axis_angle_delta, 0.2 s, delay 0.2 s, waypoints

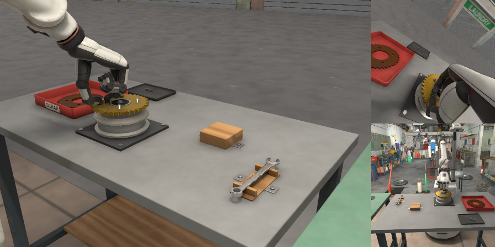R 528 35 80, 0 1 -100, 100 -5 0, 0, tips 25 51 154, 26 80 156, 9 62 96, -14 59 86, -30 57 78. Base. Camera 18 -751 409, 66 64 -39, 69 -73 -1

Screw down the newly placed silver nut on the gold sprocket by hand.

position: -0.2 0.0 -0.2; rotation: -0.02 0.01 -1.00 30.3; gripper: 0.1; thumb: 0.0 0.1 -0.1; index: 0.1 -0.3 -0.1; middle: 0.0 0.0 0.1; ring: 0.0 -0.1 0.1; little: 0.1 0.0 0.0
base: 0.0 0.0 -0.1
